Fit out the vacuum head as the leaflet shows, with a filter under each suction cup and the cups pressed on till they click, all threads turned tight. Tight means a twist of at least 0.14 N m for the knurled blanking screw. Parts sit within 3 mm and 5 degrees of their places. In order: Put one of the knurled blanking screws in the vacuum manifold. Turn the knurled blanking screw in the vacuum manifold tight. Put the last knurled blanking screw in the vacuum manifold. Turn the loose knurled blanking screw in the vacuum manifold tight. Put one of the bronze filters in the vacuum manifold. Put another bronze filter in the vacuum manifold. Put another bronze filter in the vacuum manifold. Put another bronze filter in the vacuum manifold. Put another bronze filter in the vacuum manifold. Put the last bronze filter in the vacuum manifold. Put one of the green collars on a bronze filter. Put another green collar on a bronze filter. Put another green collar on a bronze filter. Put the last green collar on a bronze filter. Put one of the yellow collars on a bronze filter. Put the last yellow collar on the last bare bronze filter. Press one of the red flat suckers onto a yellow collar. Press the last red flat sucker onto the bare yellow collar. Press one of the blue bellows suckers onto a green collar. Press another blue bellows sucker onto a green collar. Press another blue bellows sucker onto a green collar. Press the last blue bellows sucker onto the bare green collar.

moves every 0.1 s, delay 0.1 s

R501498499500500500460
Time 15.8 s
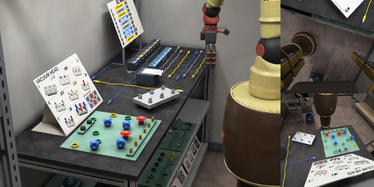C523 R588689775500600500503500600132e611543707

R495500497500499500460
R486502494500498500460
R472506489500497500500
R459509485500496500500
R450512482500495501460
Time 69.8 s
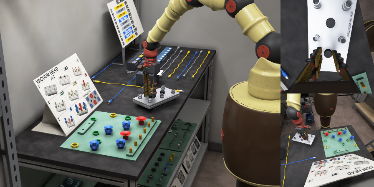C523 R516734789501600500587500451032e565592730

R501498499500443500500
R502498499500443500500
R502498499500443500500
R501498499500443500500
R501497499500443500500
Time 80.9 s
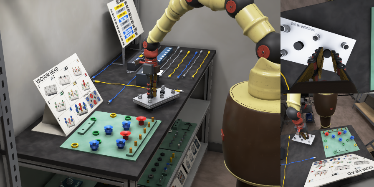C523 R516735789501600500445500417028e565593730

hold
R502498499
hold
hold
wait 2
R501498499500478500500
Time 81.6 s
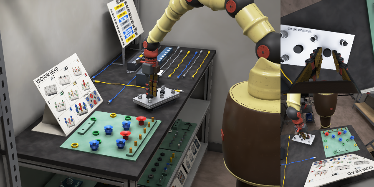C523 R516735789500600500440500420032e565593730

R501498499500456500500
R501498499500444500500
R501498499500443500500
R501497499500443500500
R501497498500443500500
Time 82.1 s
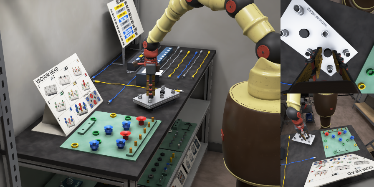C523 R516735789500600500515500401032e565593730

R502498498500443500500
R502498498500443500500
R501498499500443500500
R501498500500443500500
R501498499500443500500
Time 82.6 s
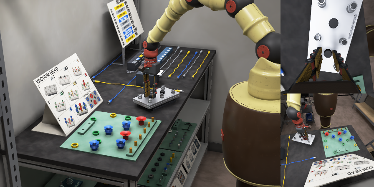C523 R516735789501600500592499460032e565593730

R501498499500443500500
R501498499500442500500
R501498499500442500500
R501498499500443500500
R501498499500443500500
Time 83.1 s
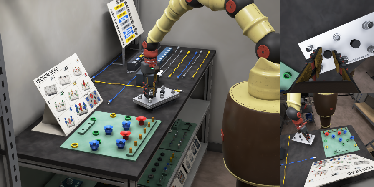C523 R516735789501600500582499557032e565593730

R502498499500443500500
R501498499500443500500
R501498499500443500500
R501498498500443500500
R501498499500443500500
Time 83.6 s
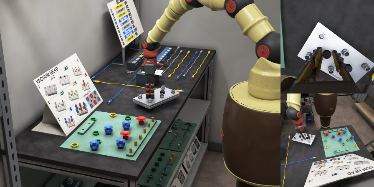C523 R516735789501600500496500600032e565593730

R501498499500443500500
R501498499500443500500
R501498499500445500468
R501498499500456501500
R501498499500469501500
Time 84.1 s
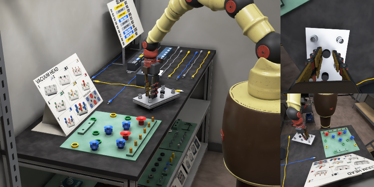C523 R516735789501600500414501552032e565593730

R502498499500484500500
hold
R500497499
hold
hold
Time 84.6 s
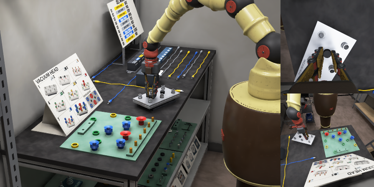C523 R516735789501600500406501533023e565593730

hold
hold
R499497500501522501500
R499497500501544501500
R499497500501555501500
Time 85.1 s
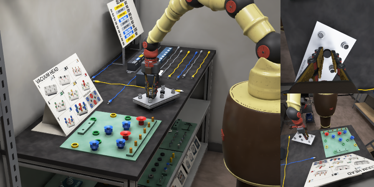C523 R516735789501600500409501542023e565593730

R499497500501556501500
R499497500501557501500
R499497500501557501500
R499497500501556501500
R499497500501556501500
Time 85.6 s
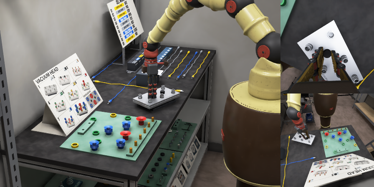C523 R517735789501600500483500599023e565593730

R499497500501557501500
R498497500501557501500
R498497500501557501500
R499497500501557501500
R499497501501557501500
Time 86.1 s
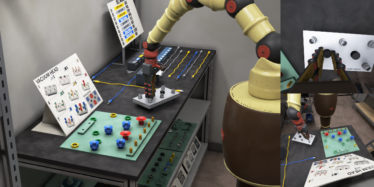C523 R517735789501600500579499562023e565593730

R499497501501556501500
R499497501501556501500
R499497501501557501500
R499497501501557500500
R499497501501555500500
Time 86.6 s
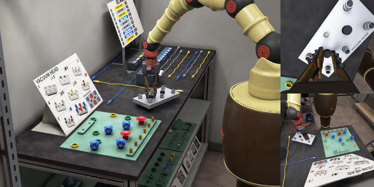C523 R516735789501600499595499469023e565593730

R499497501501544501500
R499497500501531501500
R499497501501518501500
R499497501
hold
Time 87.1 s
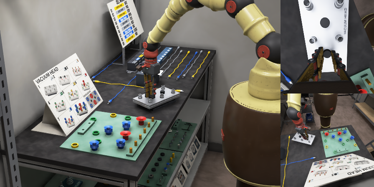C523 R516735789501600500565499424023e565593730

hold
R499497501500502501513
hold
hold
hold
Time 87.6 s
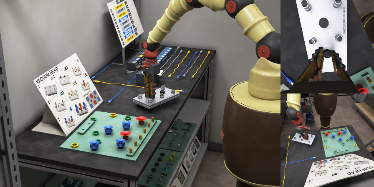C523 R516735789501600499564499423023e565593731

hold
R500497499501501500500
hold
hold
hold
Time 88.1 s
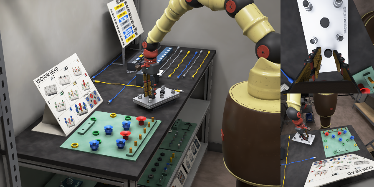C523 R516735789501600500563500422036e565593730

hold
hold
hold
R501489499
R501480497500499500500
R501475490500494500500
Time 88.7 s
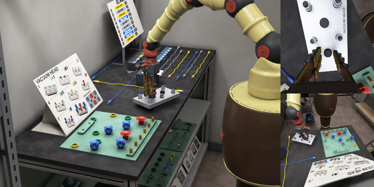C523 R516732789501600500563500423036e566590729

R502479481500489500490
R502485474500484500500
R501491471500482500500
R501496470500481500500
R502498470500481500500
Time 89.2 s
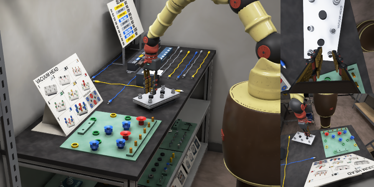C523 R516726777500600501582500442026e566581722

R502499470499480500500
R502500469499480500500
R502500470500480500500
R502501470500481500500
R502502470500481500500
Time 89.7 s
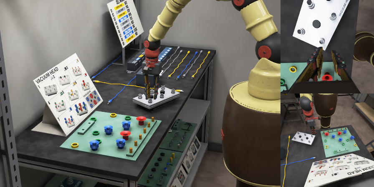C523 R517727762500600501597500474026e565576715

R501501470499481500500
R502502469499480499500
R501502470500480500500
R502504470500480500500
R502504471500481500500
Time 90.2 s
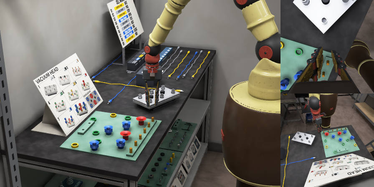C523 R517729747500600500600500509026e564573708

R502505471500481500500
R502507473500482500500
R502510479499487500500
R500510488
R501507495
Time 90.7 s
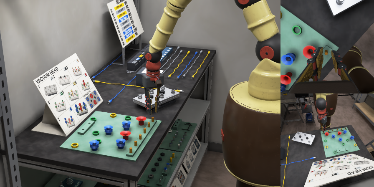C523 R517734736501600500594499533026e561574704

hold
hold
hold
R501499496
R502501494
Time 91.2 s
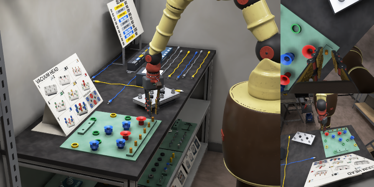C523 R517735735500600500594500533026e561575704

R502503494
R502504496
R501505497
R501506498
R501506499
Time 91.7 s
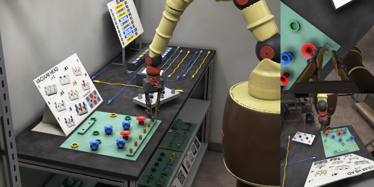C523 R517738734501600500594500533026e559577704

R501504499501500500474
R501502499
R501501499
hold
hold
